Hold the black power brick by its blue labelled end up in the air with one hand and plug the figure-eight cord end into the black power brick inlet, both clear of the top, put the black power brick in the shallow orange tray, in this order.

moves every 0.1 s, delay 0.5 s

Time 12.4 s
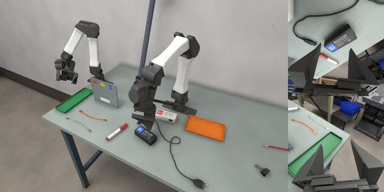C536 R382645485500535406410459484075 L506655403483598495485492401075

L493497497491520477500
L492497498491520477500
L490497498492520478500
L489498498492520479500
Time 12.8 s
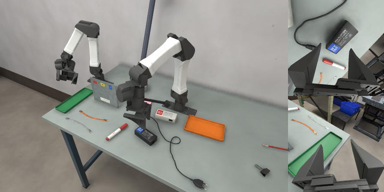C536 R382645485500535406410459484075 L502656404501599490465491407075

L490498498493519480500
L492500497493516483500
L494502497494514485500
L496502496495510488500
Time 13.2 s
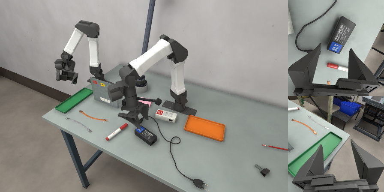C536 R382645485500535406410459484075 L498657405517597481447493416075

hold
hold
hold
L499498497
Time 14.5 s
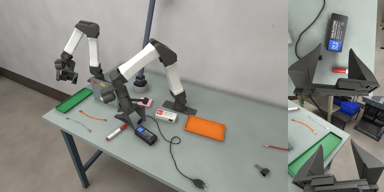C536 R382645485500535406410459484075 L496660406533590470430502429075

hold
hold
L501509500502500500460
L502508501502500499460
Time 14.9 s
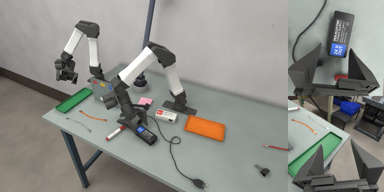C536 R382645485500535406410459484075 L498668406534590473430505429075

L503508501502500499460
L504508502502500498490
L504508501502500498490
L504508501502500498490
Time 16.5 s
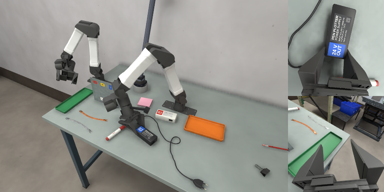C536 R382645485500535406410459484075 L497671405532591472430503429050

L507473503501470511500
L509475503501469510500
L510476503502469509500
L510476503502469508500
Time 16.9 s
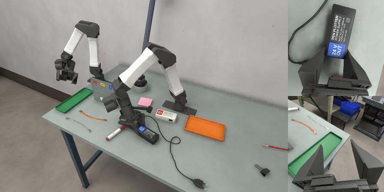C536 R382645485500535406410459484075 L498668405528594480443500418050

L509476504502469508500
L508476505502469508500
L508476507502469508500
L507475507502468508500
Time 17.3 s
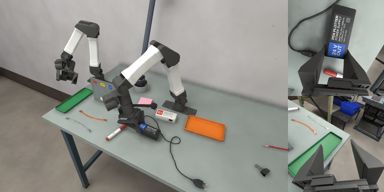C536 R382645485500535406410459484075 L499664405522597489467497406050

L506476507502468508500
R500499499 L505476507502468508500
R498494496502498504500 L504477507503468507500
R497487492504495507497 L503477507503469507500
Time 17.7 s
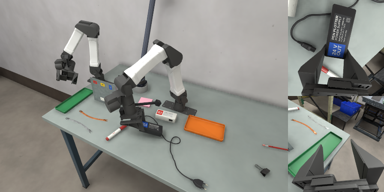C536 R382645485500535406410459484075 L501661405518598497495498400050

R498479485507492513500 L503477507503469507500
R499472479510488517500 L503477507503469507500
R507470474512486519500 L503476508504468507500
R514471470513485517497 L502476507504468508500
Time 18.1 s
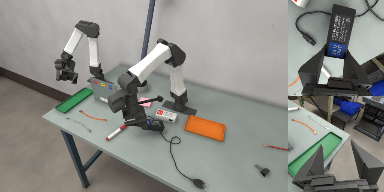C536 R382645484501535406410459484075 L503657405511599503523500403050

R524475468515485516500 L500476507504468508500
R531479468515486515500 L499476506504468508500
R538482470516486516500 L498475506504468508500
R543485472515486516497 L498475507505468508500
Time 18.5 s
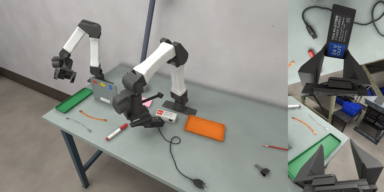C536 R382639480505539408418448474072 L504654406504600508548505413050

R547488474515487517500 L498475507505468508500
R549490477514487518500 L498475508505468508500
R552491481513488519500 L498476509505468508500
R553490485512488519497 L499477509506468508500
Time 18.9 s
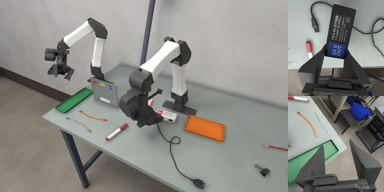C536 R391630469514549414436438454069 L505651406496599511570510430050

R553489488511488520500 L500480510507468508500
R552488490510489521500 L500482511508468508500
R551489491509489522500 L500484511508468509500
R549491492508490523497 L499483511508468509500
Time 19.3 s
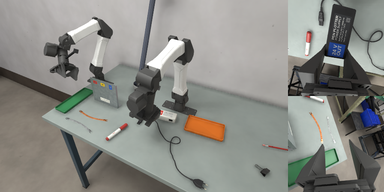C536 R408625460522560423458435437066 L505646406487599511586516452050

R545496491508490523500 L498483509507468510500
R543501489508491524500 L496483507507469510500
R542504487507491525500 L495484506506469511500
R541505485505491526497 L495484505506469511500
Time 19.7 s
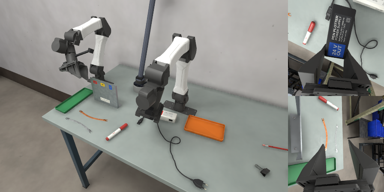C536 R428621455525570433485434426063 L506642406479597509595522479050

R541507483504491526500 L495485505506468511500
R542510482503491527500 L496484504506468512500
R542514483502490527500 L496484503506468512500
R543519484502490528497 L497485503505468512500
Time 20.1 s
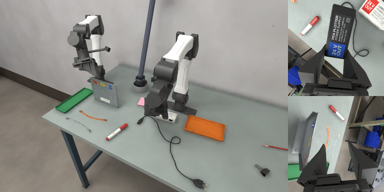C536 R446617452522577440512437423060 L508639408472596507596528507050

R542524485501489528500 L496485502505469512500
R542528485501489529500 L496486502505469513500
R541533484500488529500 L497486500505469513500
R539537484500488529497 L497485499505469514500
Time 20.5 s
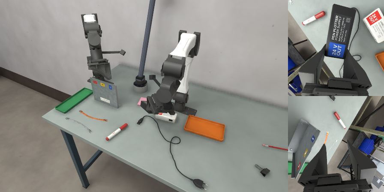C536 R463618447513583445536445425057 L509637409465594502588532534050

R538542485500487530500 L497484498505469514500
R537547486500487530500 L497483497505469514500
R535554487501487530500 L497483496505470515500
R531561488501487530497 L497482495505470515500
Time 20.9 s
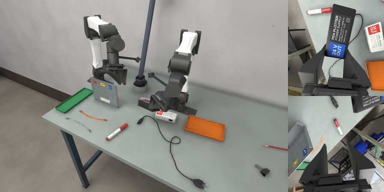C536 R479624442501585448557457430054 L511635410460592494573536558050

R522562488502489528500 L498483495505472515500
R513559489502490525500 L497482495504475514500
R503549490501492520500 L497483495503478513500
R497537491501494516500 L497484495503482512500
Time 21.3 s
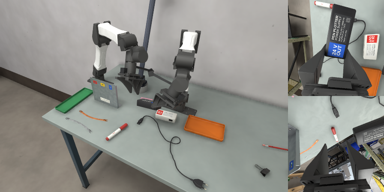C536 R494636437487584447574473439051 L513633410457589485552538577050

R495530495 L493482497
R496525496502497508497 L492483498500493512500
R497514497501498505497
R498504496
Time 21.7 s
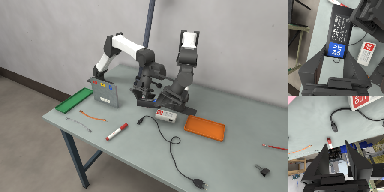C536 R504654433474581447584492447048 L515630410456587477528537588050

hold
hold
hold
R496500492498500500500
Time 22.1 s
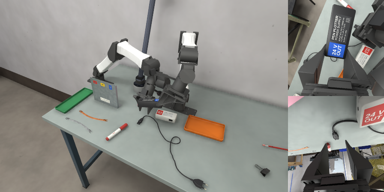C536 R503662433468579448587502450045 L515629409455585474515536592050

R494499487497499498497
R492505484497499496500
R490512483498498495500
R492513484498498495500
R499512486498498495496
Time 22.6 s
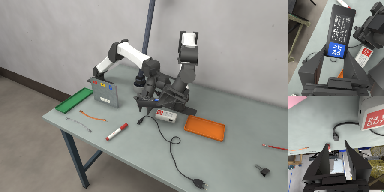C536 R503662433468579448587502451045 L515628409454585474514536592050

R504510489498498496500
R505510492
R504510493499499497500
hold
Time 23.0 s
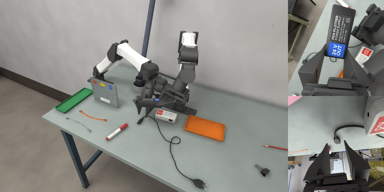C536 R499667430467579448587504451042 L515628409454585474514536592050

hold
R506503492498501495500
R508497491496502493500
R510493489494502490500
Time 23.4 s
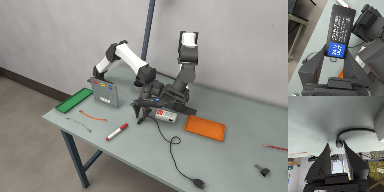C536 R498670429469579448588503452038 L515628409454585474514535592050

R513491487493503488500
R515494485492503488500
R516497484
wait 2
R504499495
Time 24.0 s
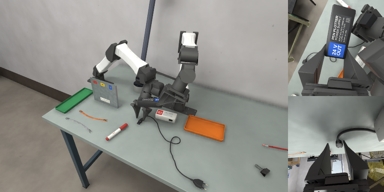C536 R498670429469579447588503453038 L515628409454585474514535592050

R502500497500501497500
hold
hold
hold
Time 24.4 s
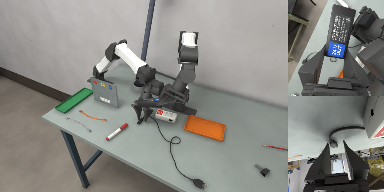C536 R501669425474578443587494451038 L515628409454585474514535592050

hold
hold
R498497501500499499500
R496494504501498500500
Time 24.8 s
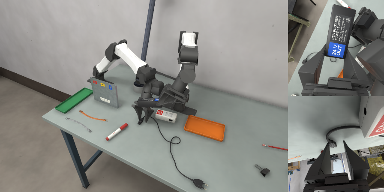C536 R501669425475578443587493451038 L515628409454585474514535592050

R493494507501496502500
R491492508502495503500
R491493509502494504500
R492494507502495504500
hold
R495493504
hold
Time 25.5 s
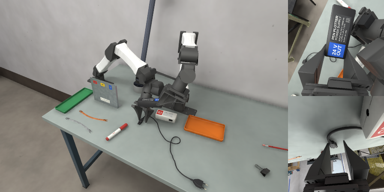C536 R501669426475578443588494453038 L515628409454585474514535593050

hold
R496493503500499501462
hold
hold
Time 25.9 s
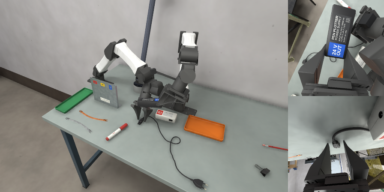C536 R500670427474578443590497456038 L515628409454585474514535593050

hold
R497488503500498501500
R497480504501497501500
R497472506502493502500
R497465509503488504500
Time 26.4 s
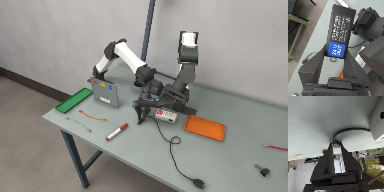C536 R499669427474578443590497456017 L515628409454585474514535593050

R498458509503482504500
R498454509502477505500
R497454509502474505500
R493458510502471506500
R490465509503469508500
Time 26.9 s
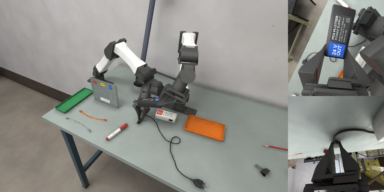C536 R498669429473579444591502459016 L515628409454585474514535593050

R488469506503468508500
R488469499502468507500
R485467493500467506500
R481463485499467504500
